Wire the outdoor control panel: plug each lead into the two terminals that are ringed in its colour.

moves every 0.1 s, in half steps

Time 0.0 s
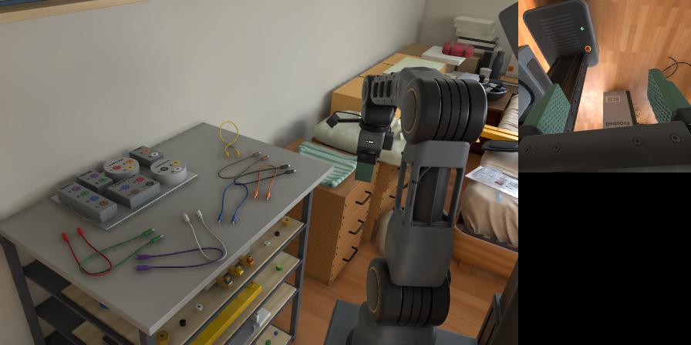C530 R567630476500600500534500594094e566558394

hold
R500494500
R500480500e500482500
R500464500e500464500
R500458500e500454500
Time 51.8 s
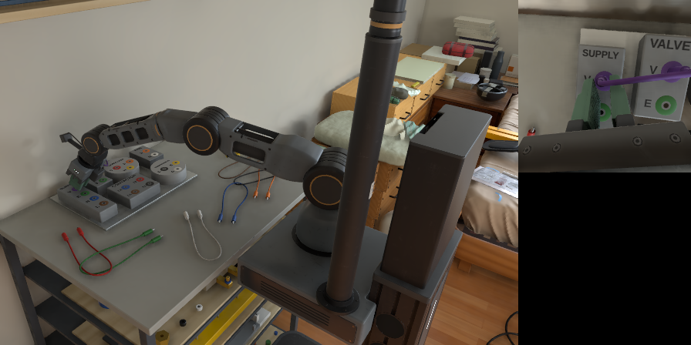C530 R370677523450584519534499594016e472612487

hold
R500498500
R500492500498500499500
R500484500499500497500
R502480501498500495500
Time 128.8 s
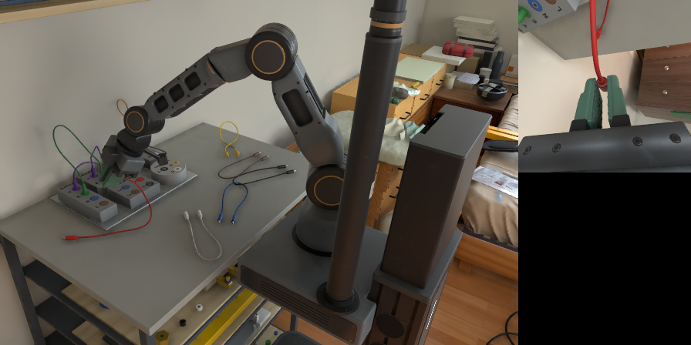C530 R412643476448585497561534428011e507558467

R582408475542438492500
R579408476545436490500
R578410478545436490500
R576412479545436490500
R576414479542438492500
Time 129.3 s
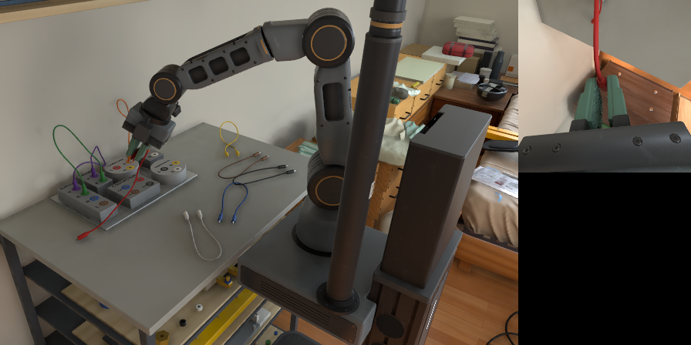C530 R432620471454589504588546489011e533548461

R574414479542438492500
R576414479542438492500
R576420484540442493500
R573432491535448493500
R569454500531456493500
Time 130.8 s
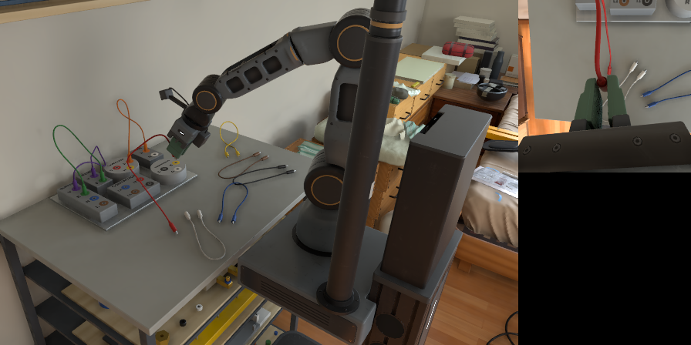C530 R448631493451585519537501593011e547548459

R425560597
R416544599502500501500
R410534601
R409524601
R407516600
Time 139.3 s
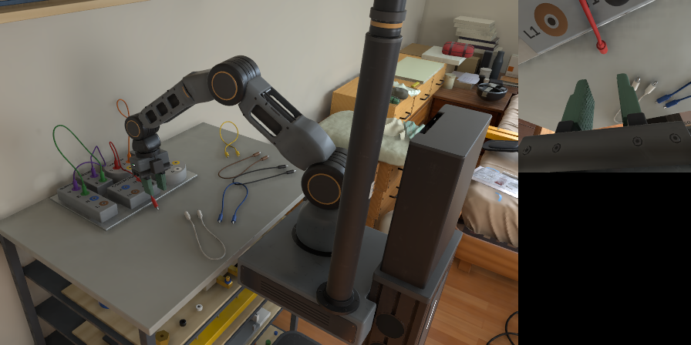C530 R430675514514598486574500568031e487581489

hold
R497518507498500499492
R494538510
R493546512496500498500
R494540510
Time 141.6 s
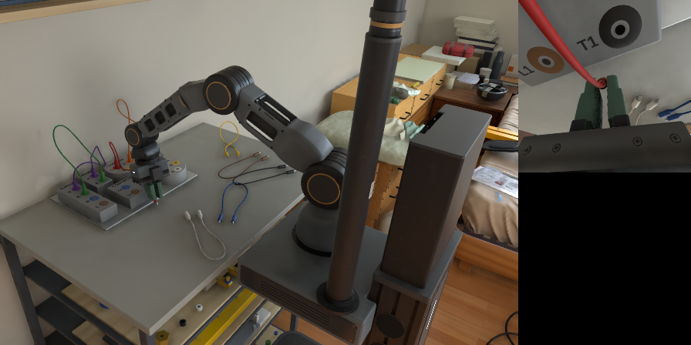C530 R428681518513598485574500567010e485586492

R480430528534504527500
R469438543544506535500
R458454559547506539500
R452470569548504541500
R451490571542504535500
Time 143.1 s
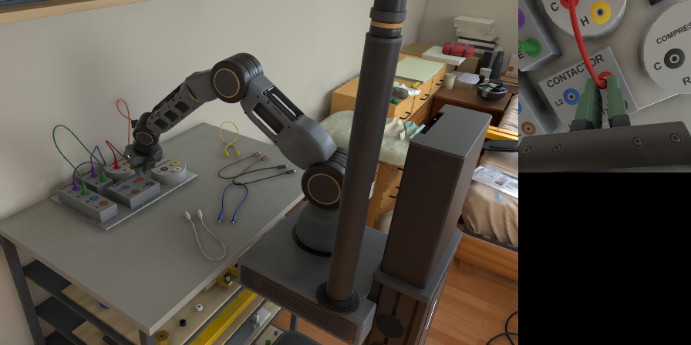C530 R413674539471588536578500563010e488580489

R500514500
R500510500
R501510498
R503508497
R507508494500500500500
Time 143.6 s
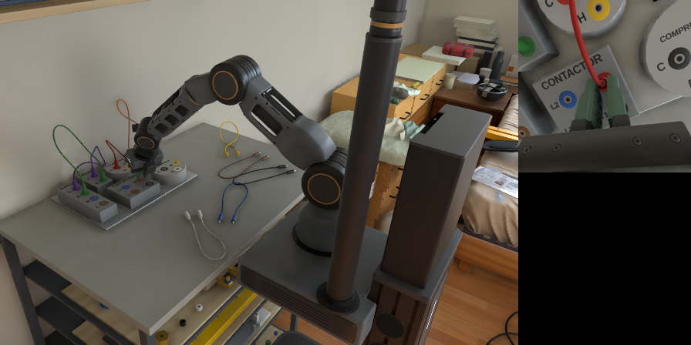C530 R413676539470588537578500563010e488581490

hold
hold
hold
hold
R503512497
R505518498
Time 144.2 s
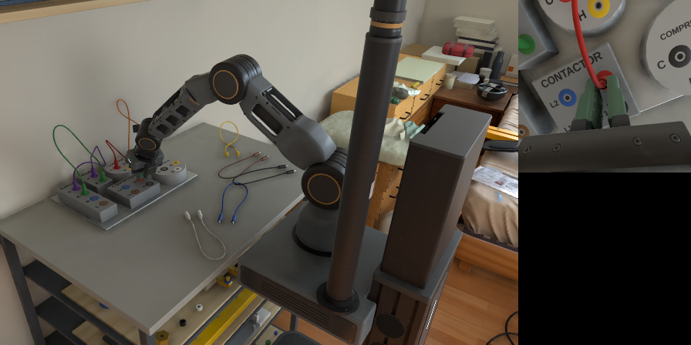C530 R413676538469588537578501563010e488580489

R505522498
R505524498
R508526497
R508524497
R508526497
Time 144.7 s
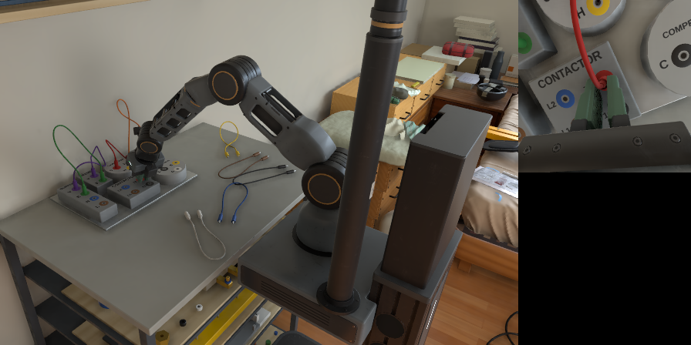C530 R413678538468587538578501563010e487581490

R508528497
R508530497
R508532497
hold
hold
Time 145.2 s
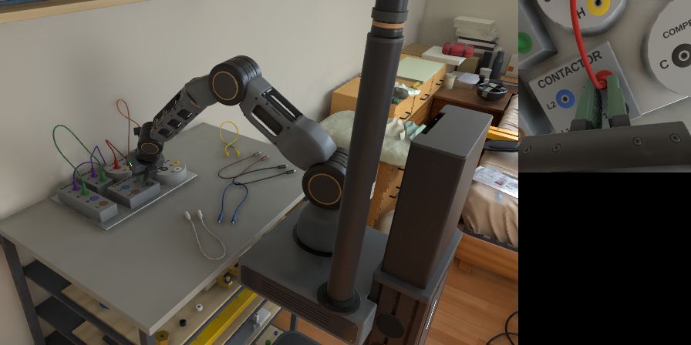C530 R413678538468587538578501563010e487581490

hold
R504516500500502496500
R502502501503502499500
R502496501
R502494501
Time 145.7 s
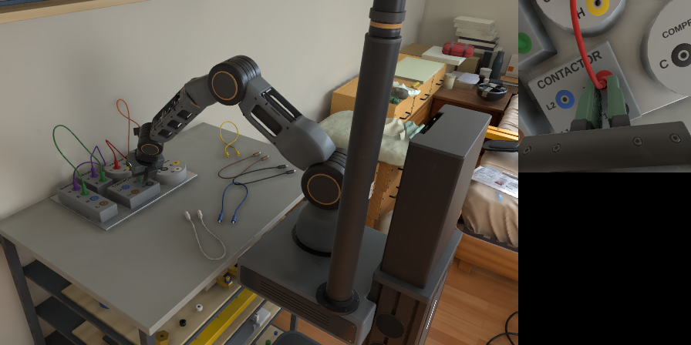C530 R413678538468586539578500563010e487581489

hold
hold
R500498500500500500500
hold
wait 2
R502498501500500500510
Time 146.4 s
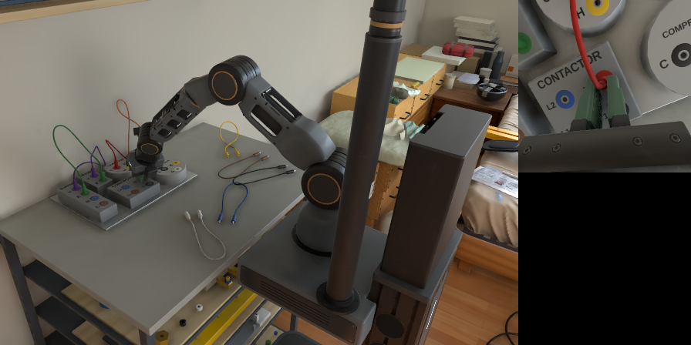C530 R413678538468586539578500563010e487581489

hold
hold
hold
hold
hold
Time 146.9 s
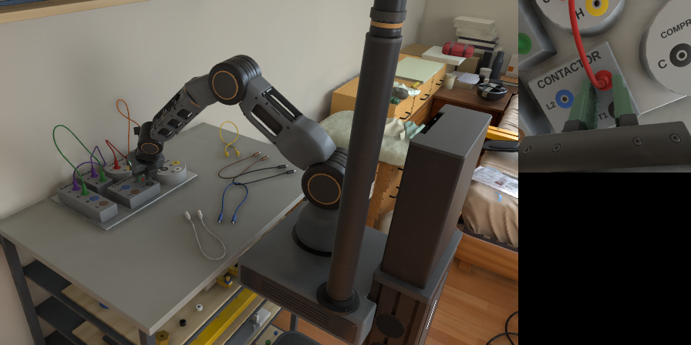C530 R413678538468586539578500563020e488580489

R501496498
R503482497
R507460494502500501500
R516434492
R532422500499502497511
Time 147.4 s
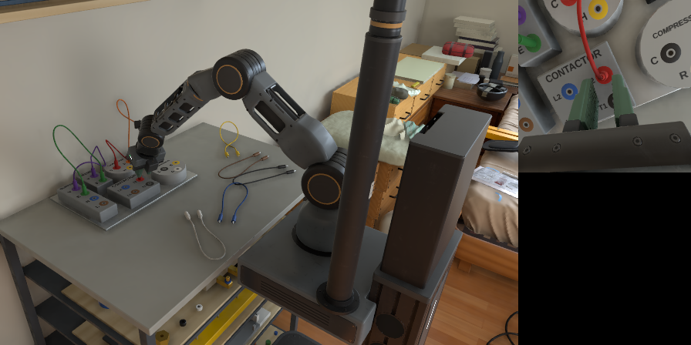C530 R415670537468586540578500563020e491575487

R560422527499506493500
R582444553494514482500
R596474572488524467500
R600502582480530455500
R599522584472532454500
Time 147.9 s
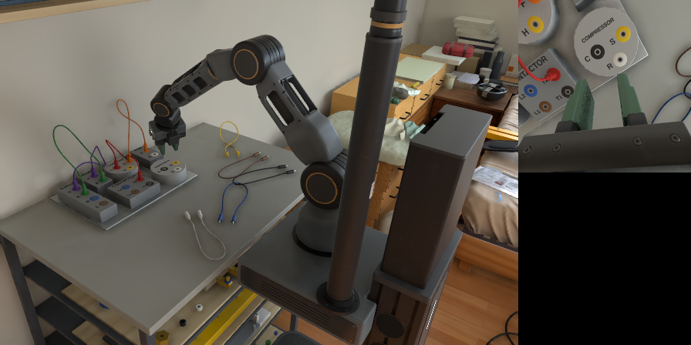C530 R436658551493593535585487551031e500570492

R595530585465530459500
R593534584460526471500
R587536583462520487500
R583538586471516503500
R579540587481512514500
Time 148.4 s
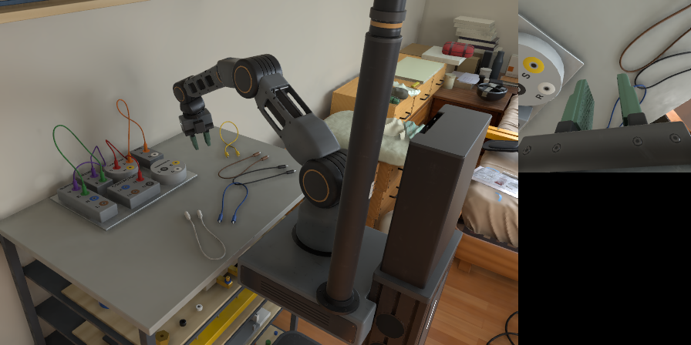C530 R459667574517599503591483537031e501586512

R576540588492510520500
R570542587500510522500
R559542578506510518500
R544540566505508513500
R524532542
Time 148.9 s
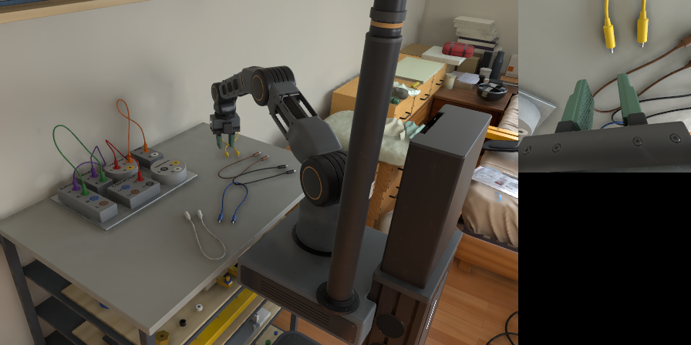C530 R476678595501600500596500529031e511597525

R508522523
R499510508
R499502502
hold
hold
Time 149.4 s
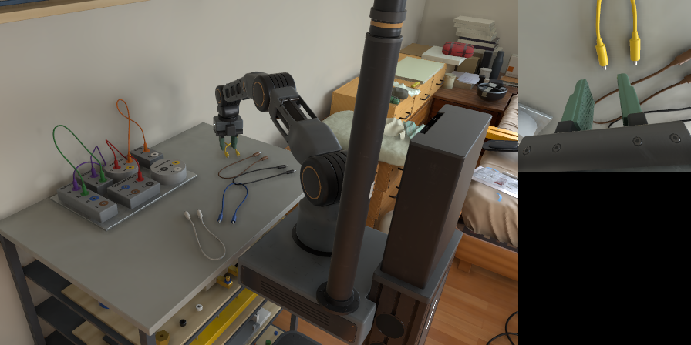C530 R477681598500600500596500529031e512601527

hold
R499520508500502500492
R498538516
R496546520
R497540518
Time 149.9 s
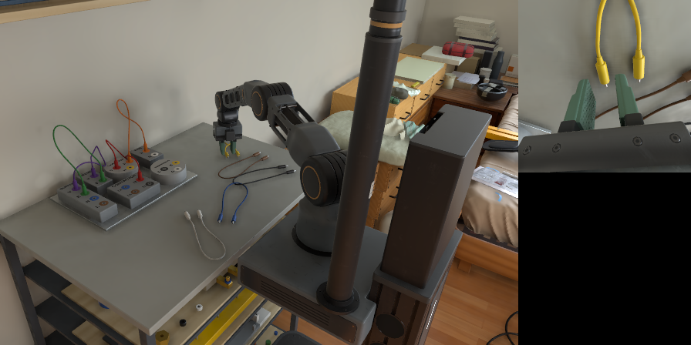C530 R476688601500600500596500528023e511608529

R497534514
R497526512
R499514508
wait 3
R500500500500500500477
hold
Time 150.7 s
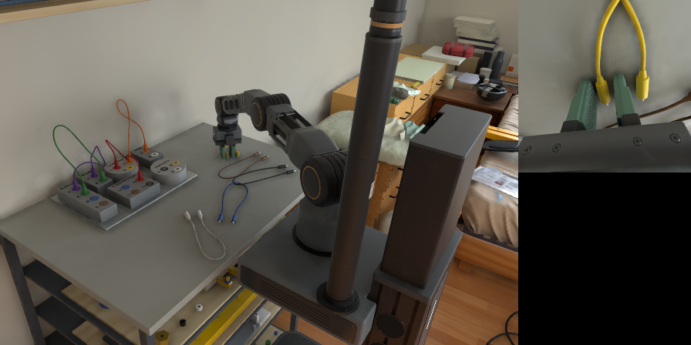C530 R476693603500600500596500528023e511617530

hold
hold
hold
hold
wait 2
R498486499
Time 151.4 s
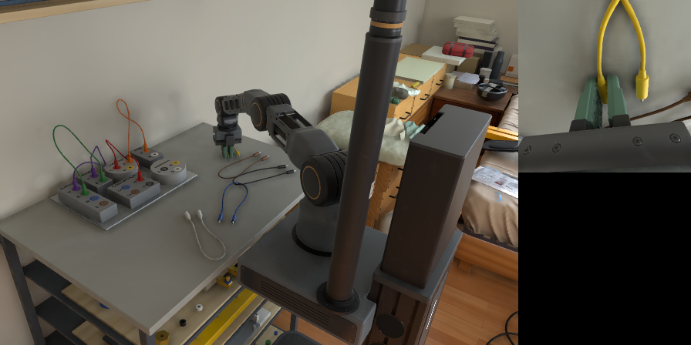C530 R476693603500600500596500528011e511617530

R498470495
R489450469495506496500
R476444438488514493500
R460456403480526485500
R452474381474534479500
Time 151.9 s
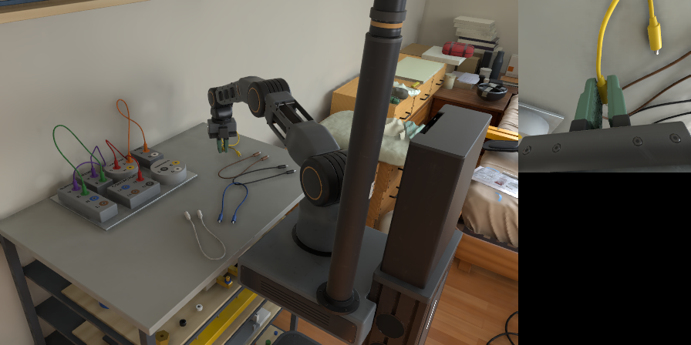C530 R471682591505600493598497519011e508603526

R447492368477540473500
R447500368485546472500
R446508369497548477500
R443512370508548482500
R442514374518546492500
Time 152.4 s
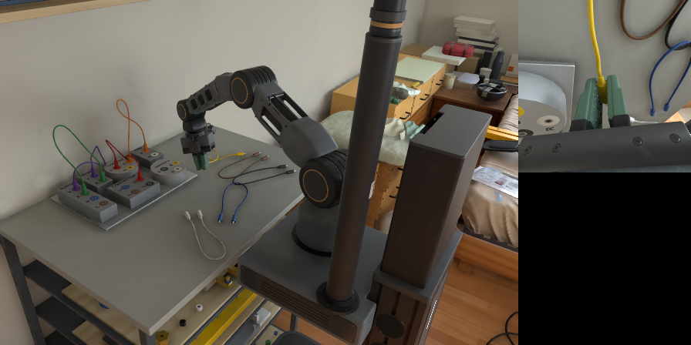C530 R457682557519596479595477480011e497592513

R439516375526544504500
R438518377529538514500
R439520380527530520500
R445524393519520521500
R455528410512512518500
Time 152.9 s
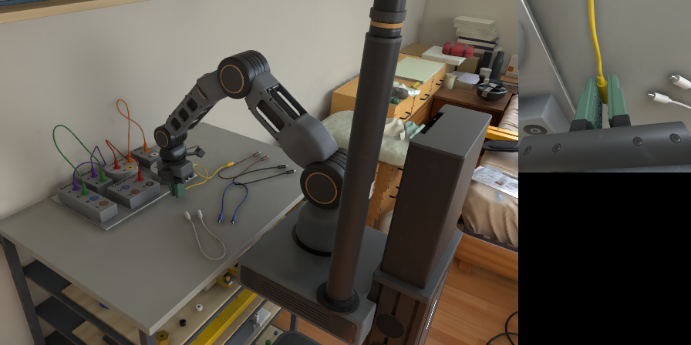C530 R442687525504600498585495448011e492578494

R472530443
R487528473501500503500
R495518491
hold
hold
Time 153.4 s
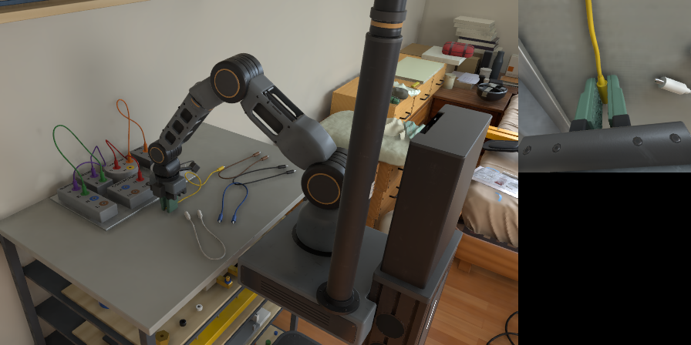C530 R438692517500600500585500447011e489580490

hold
R500500500500500500512
hold
hold
hold
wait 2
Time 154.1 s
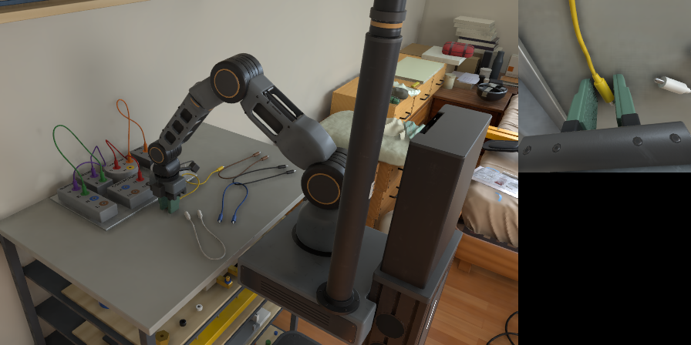C530 R438692517500600500585500447023e489580490

R500500500497500501500
R500498500493500506500
R500496500485500511500
R500492500473500517500
R500490500460500524500
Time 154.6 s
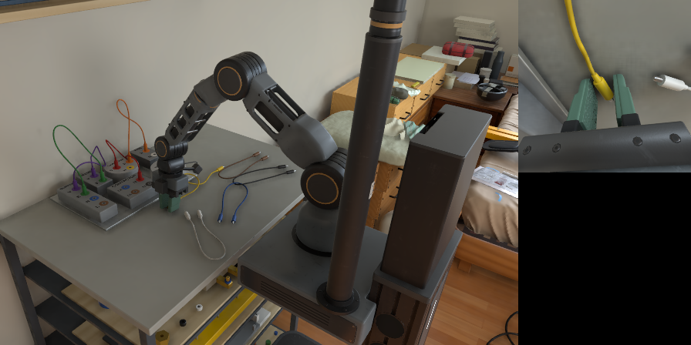C530 R438691517491599486584500447023e491579493

R502490501449500533500
R501490503443500537500
R499490502441500538500
R499492502443500537500
R501496503451500534500
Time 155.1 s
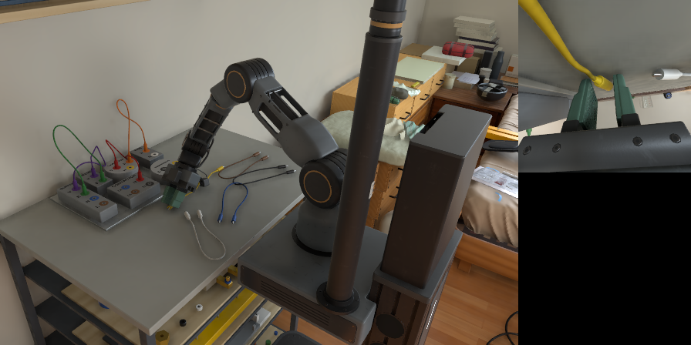C530 R438689517463572441584500446023e496587507

R501498503461500527500
R501500503473500517500
R502502501485500509500
hold
R500504500
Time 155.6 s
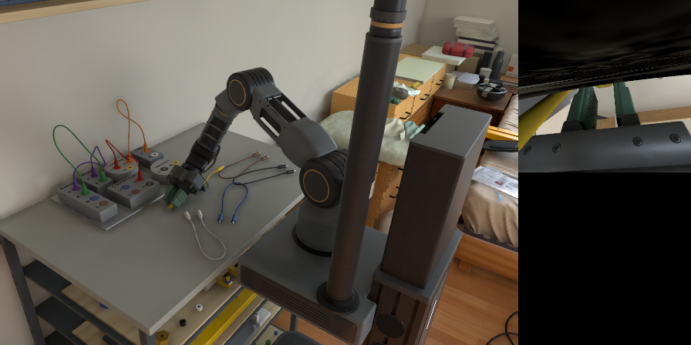C530 R438688518455556430584500446023e497594514

hold
hold
R500504500501498498477
hold
hold
R500504500503500499500
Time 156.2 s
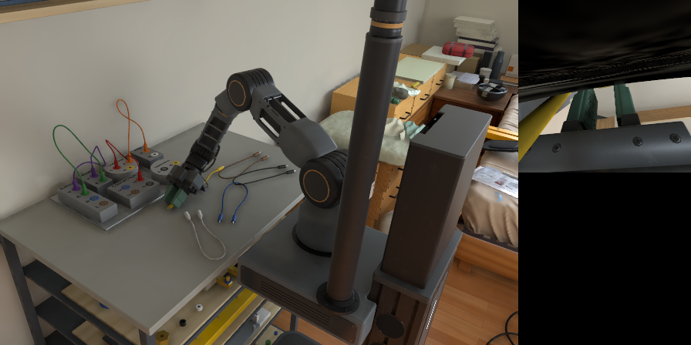C530 R439688518456555429585500447019e496595514

hold
R497504501
hold
hold
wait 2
R500492500
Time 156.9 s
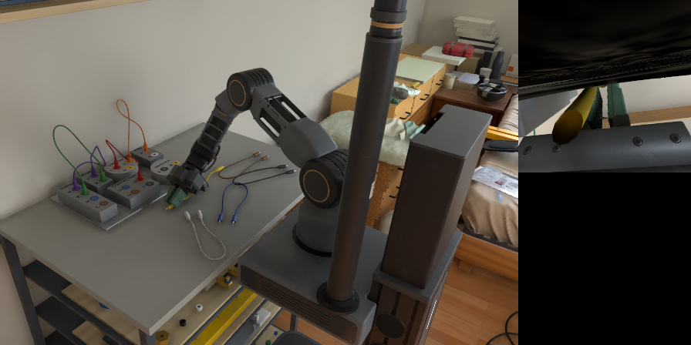C530 R439688518456556430585500447010e496595514

R502476505503500497500
R511452526516498493500
R523438549529494486500
R533440572548490479500
R538448585562488471500
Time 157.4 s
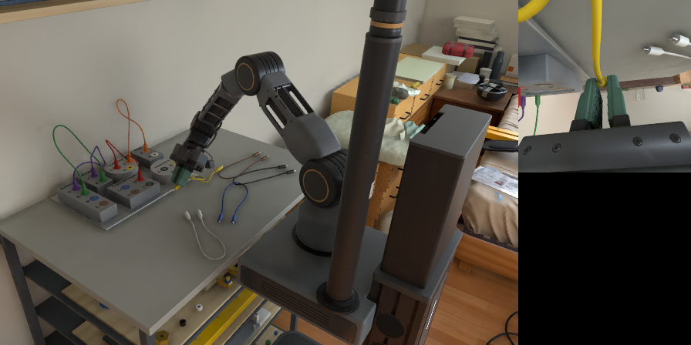C530 R444676530466577445587504451010e502583510

R537456589567486469500
R532462589568486467500
R525466591568486467500
R511466593569486470500
R480474591569486470500
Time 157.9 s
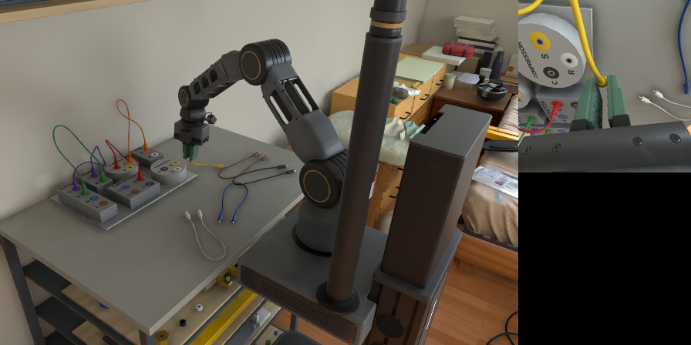C530 R450666554494600498594505466010e504573502

R450484585567488469500
R428506570561490473500
R426524549547490480500
R449534529528494490500
R476534512
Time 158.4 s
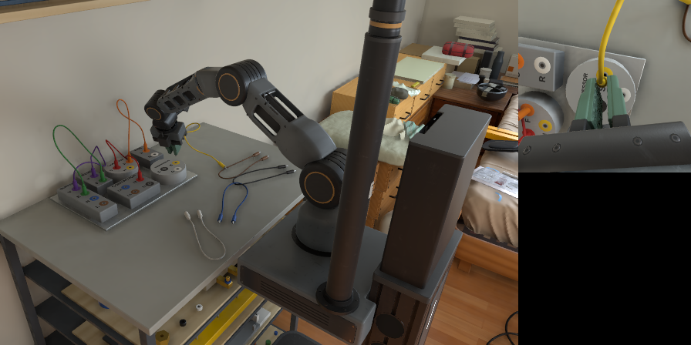C530 R435670567510592537597500474010e491586502

R494520504
R498508499
hold
hold
hold
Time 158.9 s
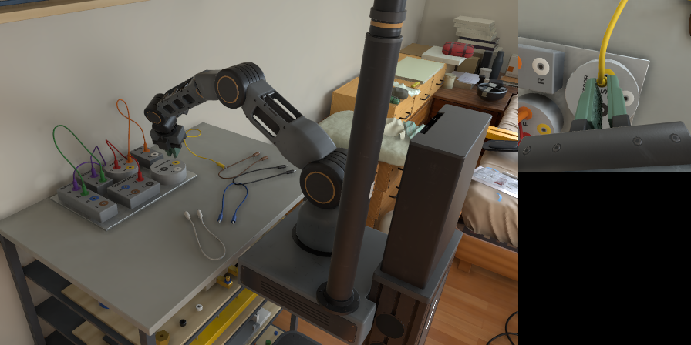C530 R434671567510592538597500474010e490588502

hold
hold
hold
hold
hold
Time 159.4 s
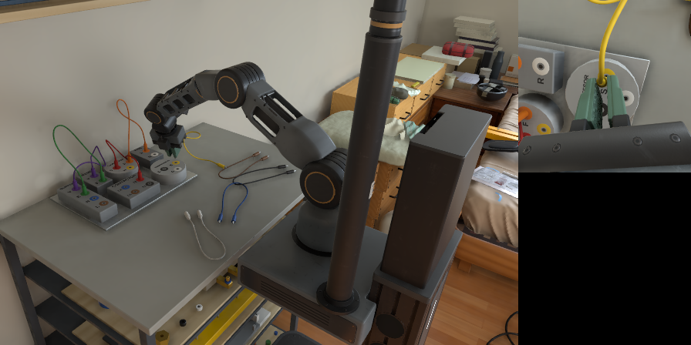C530 R434671567510592538597500474010e490588502

hold
R500510500
R500518500
R500520500
R500514500
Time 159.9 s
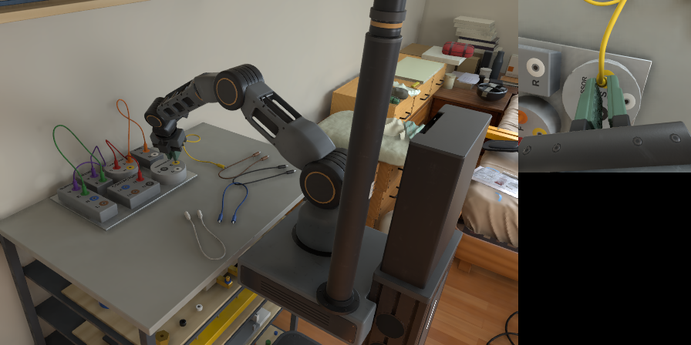C530 R434675567510592538597500474010e489589503

R500510500
R500510500
R498508495
R496504488
R496504488
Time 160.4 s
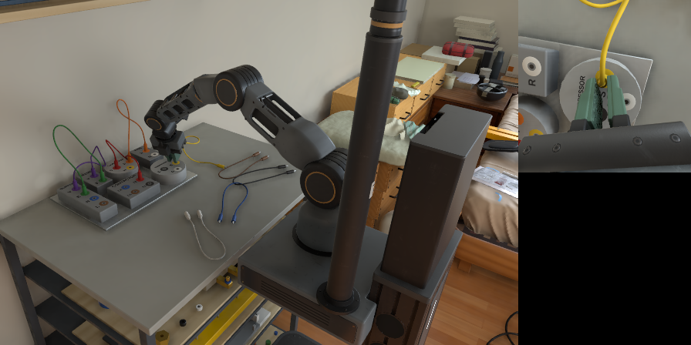C530 R434676566510592538597500474010e489590502

hold
hold
hold
hold
hold
R499508497
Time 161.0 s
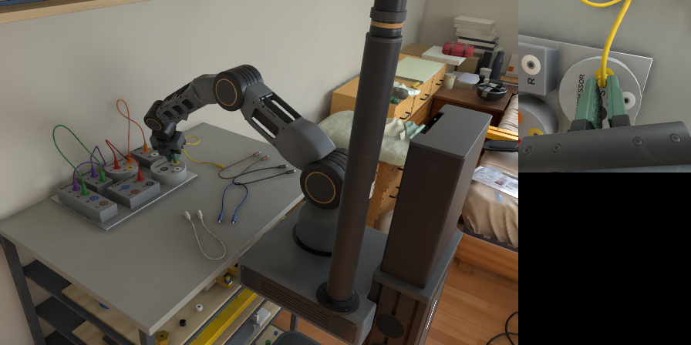C530 R434676566510592538597500474010e489590502

R500512496
R502518496
R502520496
R502524496498500499500
R504522495
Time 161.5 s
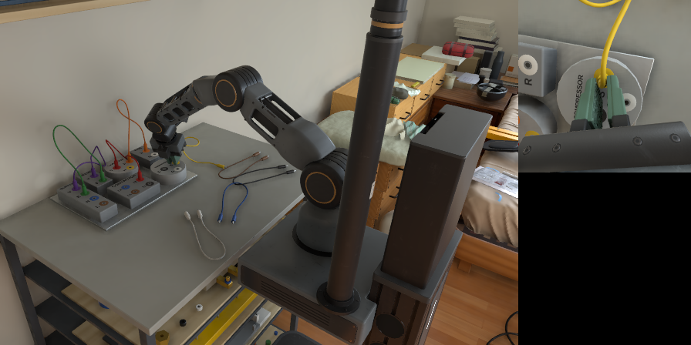C530 R434678566510591540597501474010e489590502

R504526495
R504528495
R506530496
R506532496
hold
R506532496
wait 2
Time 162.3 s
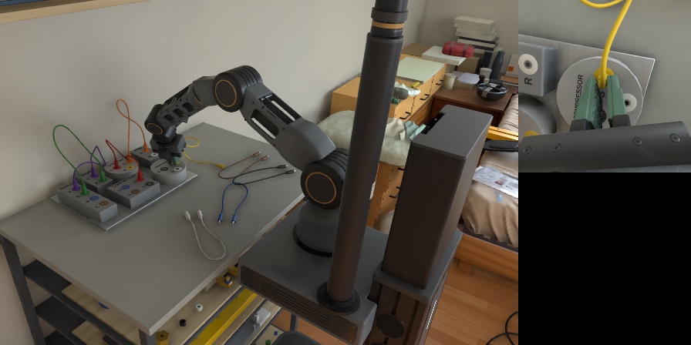C530 R434678566509591541597502475010e488590502

R503516497497500497500
R500502500502500496500
R500496500
R500494500
hold
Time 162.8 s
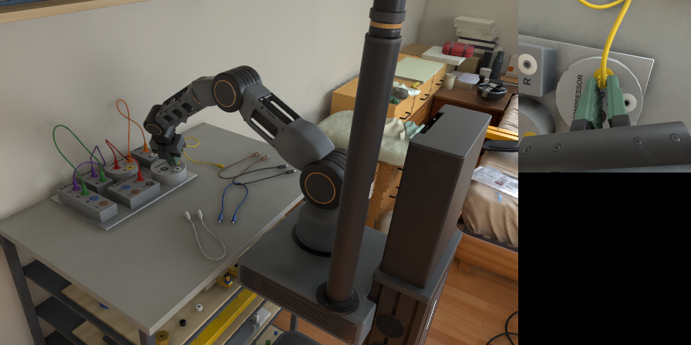C530 R434678566511590541597500475010e488590502

hold
R500500500
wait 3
R500500500500500500510
hold
hold
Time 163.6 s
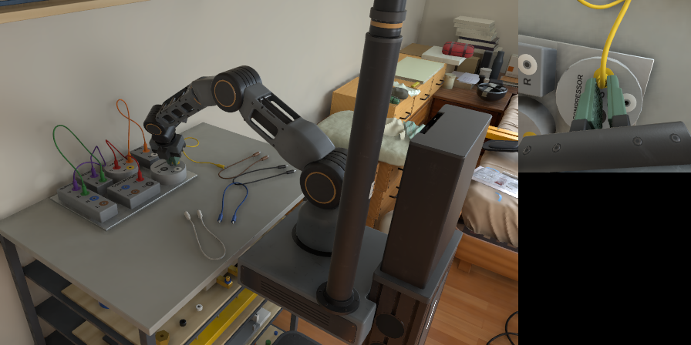C530 R434678566511590541597500475010e488590502

hold
hold
hold
R501494498
R499480497
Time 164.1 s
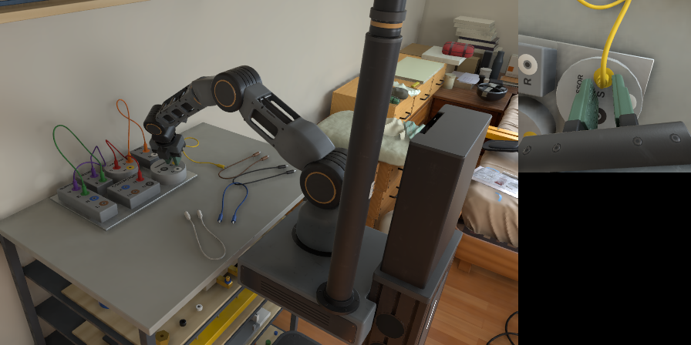C530 R434677566511590541597500475020e488590501

R503460497500498500500
R516438498496492498500
R533434503490480494511
R554446511480462490500
R566470519474450489500
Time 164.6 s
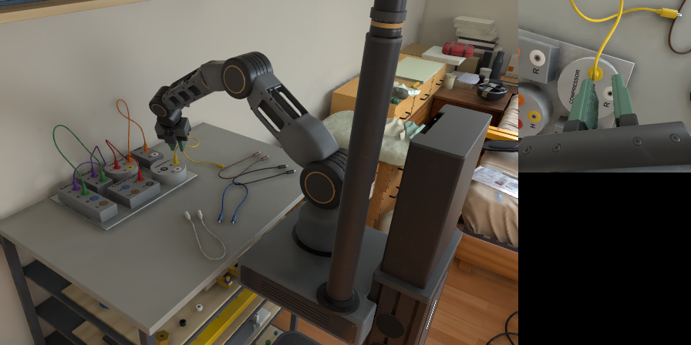C530 R440664566508593536599495490021e495580500

R570486520472446489500
R568496519470444488500
R563504520469440485500
R564508522471438486500
R565512520469438485500
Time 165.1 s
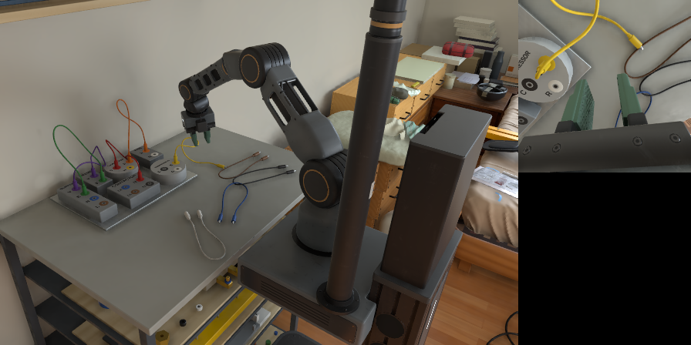C530 R458663572506599514590488543031e505577506

R567516521469440487500
R568524524469440487500
R564538524470442488500
R547556522477450488500
R530564517482462491500
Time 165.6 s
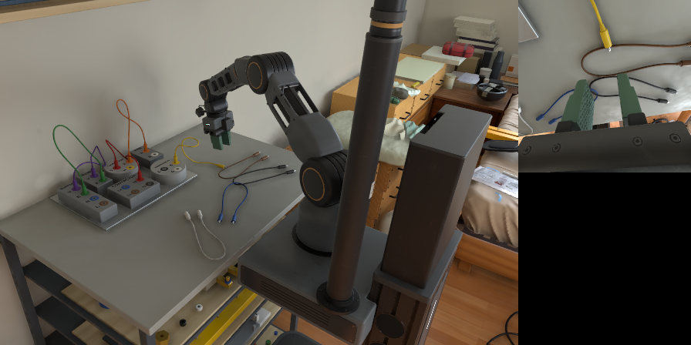C530 R474671578516599493555497583031e508586517

R513552510492480494500
R503530503498494499500
R497512501
R498504499500500500500
hold
